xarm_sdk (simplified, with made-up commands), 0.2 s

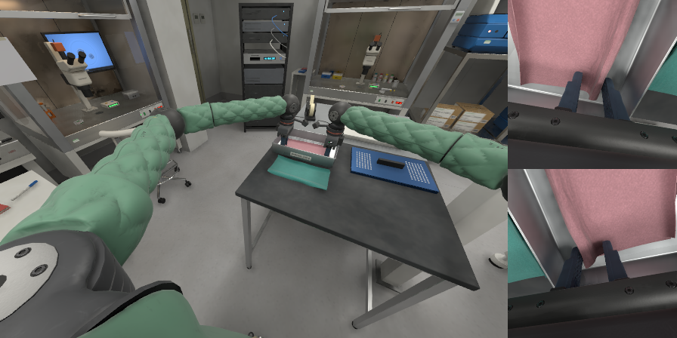R 896 31 784, 0 0 -100, 100 -1 0, 30. L 897 243 785, 0 0 -100, -100 1 0, 30. Base. Camera 142 40 1269, 69 34 -64, 44 -90 0
right.set_servo_cartesian([895.8, 31.5, 784.3, -179.9, -0.2, 89.3])
right.set_gripper_position(234)
left.set_servo_cartesian([897.5, 243.2, 785.0, 180.0, -0.1, -90.3])
left.set_gripper_position(228)
base.move(0.0, 0.0, 0.0)

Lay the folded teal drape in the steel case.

right.set_servo_cartesian([895.8, 31.8, 801.2, -179.9, -0.2, 89.3])
left.set_servo_cartesian([896.9, 243.2, 801.6, 179.9, -0.1, -90.3])
base.move(0.1, 0.0, 0.0)
